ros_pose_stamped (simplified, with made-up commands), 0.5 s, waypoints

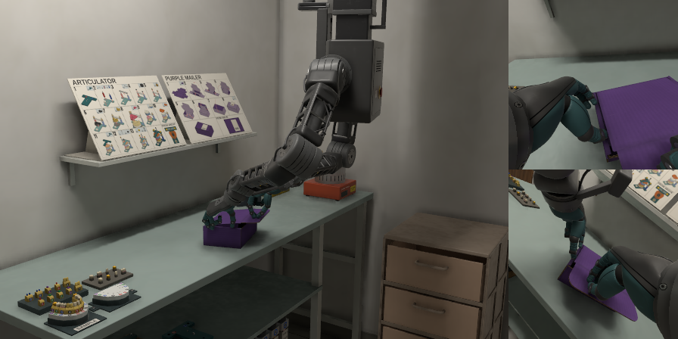R 303 125 109, 18 1 -98, 98 4 18, 0, tips 16 44 121, 23 57 124, 6 56 124, -10 41 64. L 411 204 85, 3 -41 -91, -98 -17 5, 54, tips 18 -10 124, 24 -79 125, 6 -79 125, -10 -41 62. Base. Camera -300 1972 671, 31 -93 -20, -95 -32 0
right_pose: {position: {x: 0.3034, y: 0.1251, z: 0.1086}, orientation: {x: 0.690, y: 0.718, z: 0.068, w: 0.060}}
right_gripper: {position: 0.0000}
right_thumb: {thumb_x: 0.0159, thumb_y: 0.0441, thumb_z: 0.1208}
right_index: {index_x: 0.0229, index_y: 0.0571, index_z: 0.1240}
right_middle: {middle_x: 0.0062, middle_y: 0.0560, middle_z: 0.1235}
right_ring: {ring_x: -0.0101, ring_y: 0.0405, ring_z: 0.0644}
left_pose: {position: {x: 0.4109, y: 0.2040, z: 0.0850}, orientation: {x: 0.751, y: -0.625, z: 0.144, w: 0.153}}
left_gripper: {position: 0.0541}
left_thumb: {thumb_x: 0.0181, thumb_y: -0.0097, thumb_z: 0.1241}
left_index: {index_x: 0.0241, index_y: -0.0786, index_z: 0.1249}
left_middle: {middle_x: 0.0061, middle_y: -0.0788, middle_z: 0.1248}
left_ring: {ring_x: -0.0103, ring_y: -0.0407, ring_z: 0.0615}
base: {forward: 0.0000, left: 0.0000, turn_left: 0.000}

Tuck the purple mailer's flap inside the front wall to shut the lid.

right_pose: {position: {x: 0.2864, y: 0.1235, z: 0.0603}, orientation: {x: 0.688, y: 0.720, z: 0.067, w: 0.060}}
right_thumb: {thumb_x: 0.0151, thumb_y: 0.0346, thumb_z: 0.1241}
right_index: {index_x: 0.0238, index_y: 0.0586, index_z: 0.1256}
right_middle: {middle_x: 0.0063, middle_y: 0.0589, middle_z: 0.1258}
right_ring: {ring_x: -0.0100, ring_y: 0.0406, ring_z: 0.0665}
left_pose: {position: {x: 0.4054, y: 0.2001, z: 0.0704}, orientation: {x: 0.753, y: -0.625, z: 0.143, w: 0.147}}
left_gripper: {position: 0.0384}
left_thumb: {thumb_x: 0.0160, thumb_y: -0.0211, thumb_z: 0.1240}
left_index: {index_x: 0.0231, index_y: -0.0761, index_z: 0.1248}
left_middle: {middle_x: 0.0061, middle_y: -0.0769, middle_z: 0.1248}
left_ring: {ring_x: -0.0098, ring_y: -0.0408, ring_z: 0.0587}
